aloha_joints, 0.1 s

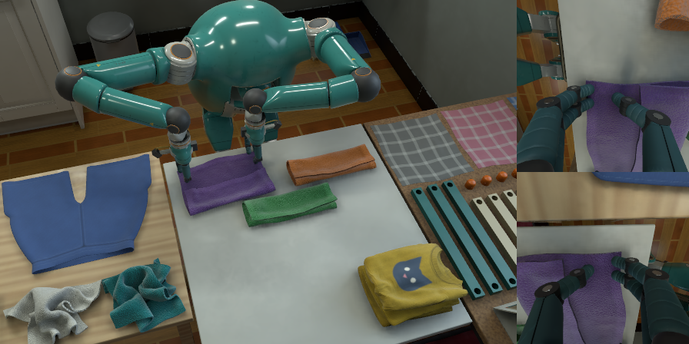R joints 114 103 -78 139 100 -80 -119, 368 -284 800, 0 0 -100, -100 -2 0, 24, tips 0 -21 145, 12 20 147, -12 20 147. L joints 134 34 -84 114 -79 80 107, 353 -60 800, -1 0 -100, 100 -1 -1, 25, tips 0 21 146, 12 -20 147, -12 -20 147. Torso joints 303. Base. Camera 1299 -354 1993, -58 19 -79, 28 96 2
[2.336, 0.591, -1.467, 1.991, -1.384, 1.389, 1.869, 0.19, 0.000, 0.021, 0.146, 0.012, -0.020, 0.147, -0.012, -0.020, 0.147, 1.989, 1.794, -1.364, 2.428, 1.743, -1.404, -2.080, 0.19, 0.000, -0.021, 0.145, 0.012, 0.020, 0.147, -0.012, 0.020, 0.147, 0.303, 0.000, 0.000, 0.000]

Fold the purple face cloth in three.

[2.331, 0.588, -1.471, 1.991, -1.391, 1.385, 1.870, 0.20, 0.000, 0.022, 0.146, 0.012, -0.020, 0.147, -0.012, -0.020, 0.147, 1.984, 1.793, -1.367, 2.429, 1.737, -1.400, -2.079, 0.20, 0.000, -0.021, 0.145, 0.012, 0.021, 0.146, -0.012, 0.020, 0.146, 0.303, 0.000, 0.000, 0.000]
